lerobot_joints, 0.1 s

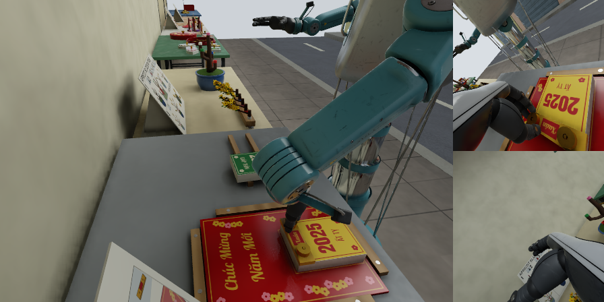R joints 34 52 -65 102 -133 -17 -84, 464 -94 340, 7 100 3, 100 -7 1, 96, tips 15 -12 123, 21 106 124, 4 106 125. L joints -37 52 20 55 104 -82 -142, 65 568 58, 0 0 -100, -16 99 0, 21, tips 14 -28 124, 24 -65 126, 6 -64 126. Torso joints 475. Base. Camera -23 948 459, 46 -71 -54, -84 -55 0
{"right_j1.pos": 34.1, "right_j2.pos": 51.7, "right_j3.pos": -65.1, "right_j4.pos": 102.1, "right_j5.pos": -133.3, "right_j6.pos": -16.9, "right_j7.pos": -84.0, "right_grip.pos": 100, "right_thumb_x.pos": 15.0, "right_thumb_y.pos": -12.0, "right_thumb_z.pos": 123.1, "right_index_x.pos": 21.2, "right_index_y.pos": 105.6, "right_index_z.pos": 124.3, "right_middle_x.pos": 4.0, "right_middle_y.pos": 106.3, "right_middle_z.pos": 125.3, "left_j1.pos": -36.6, "left_j2.pos": 52.0, "left_j3.pos": 20.2, "left_j4.pos": 54.9, "left_j5.pos": 104.5, "left_j6.pos": -81.8, "left_j7.pos": -141.7, "left_grip.pos": 22, "left_thumb_x.pos": 14.2, "left_thumb_y.pos": -28.4, "left_thumb_z.pos": 124.4, "left_index_x.pos": 23.5, "left_index_y.pos": -64.6, "left_index_z.pos": 125.6, "left_middle_x.pos": 6.1, "left_middle_y.pos": -64.4, "left_middle_z.pos": 125.6, "t1.pos": 475.3, "forward.pos": 0.0, "left.pos": 0.0, "turn_left.pos": 0.0}

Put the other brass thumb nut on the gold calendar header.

{"right_j1.pos": 34.0, "right_j2.pos": 51.8, "right_j3.pos": -65.0, "right_j4.pos": 102.1, "right_j5.pos": -133.3, "right_j6.pos": -16.9, "right_j7.pos": -84.0, "right_grip.pos": 100, "right_thumb_x.pos": 15.0, "right_thumb_y.pos": -12.0, "right_thumb_z.pos": 123.1, "right_index_x.pos": 21.2, "right_index_y.pos": 105.6, "right_index_z.pos": 124.3, "right_middle_x.pos": 4.0, "right_middle_y.pos": 106.3, "right_middle_z.pos": 125.3, "left_j1.pos": -42.5, "left_j2.pos": 46.3, "left_j3.pos": 28.8, "left_j4.pos": 58.8, "left_j5.pos": 108.8, "left_j6.pos": -74.6, "left_j7.pos": -127.8, "left_grip.pos": 33, "left_thumb_x.pos": 15.2, "left_thumb_y.pos": -21.4, "left_thumb_z.pos": 124.4, "left_index_x.pos": 23.5, "left_index_y.pos": -71.6, "left_index_z.pos": 125.6, "left_middle_x.pos": 6.1, "left_middle_y.pos": -72.4, "left_middle_z.pos": 125.6, "t1.pos": 475.3, "forward.pos": 0.0, "left.pos": 0.0, "turn_left.pos": 0.0}
